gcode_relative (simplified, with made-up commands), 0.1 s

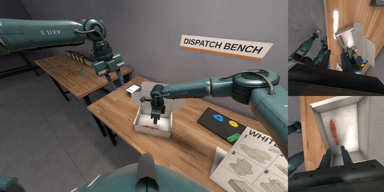R 471 -62 899, 0 -3 -100, 98 -20 1, 31. L 474 127 1143, -6 -22 -97, 66 -74 13, 33. Base. Head 1 40. Camera 114 3 1386, 76 2 -64, 2 -100 0

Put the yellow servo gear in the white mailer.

T1 G91 G1 X-5.4 Y-22.0 Z0.9
